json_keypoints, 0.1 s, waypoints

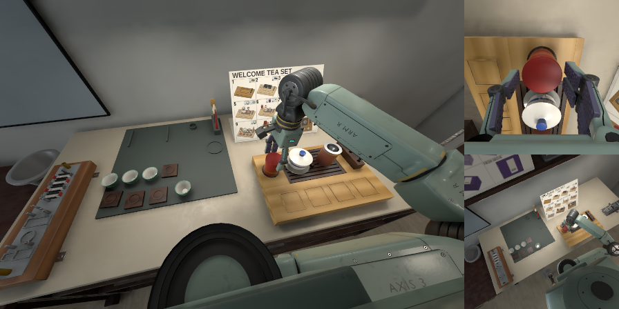R 527 -222 119, 0 0 -100, 100 1 0, 68. Base. Head -11 50. Camera 232 -15 530, 63 -12 -77, -19 -98 0
{"arm": {"points": [527.8, -222.7, 238.9, 483.5, -222.6, 119.0, 571.5, -222.0, 118.7]}, "base": [0.0, 0.0, 0.000], "head": [-0.191, 0.874]}

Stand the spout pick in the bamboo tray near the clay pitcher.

{"arm": {"points": [529.9, -221.3, 257.9, 485.6, -222.3, 138.0, 573.6, -221.1, 137.8]}, "base": [0.5, -0.3, 0.000], "head": [-0.192, 0.869]}
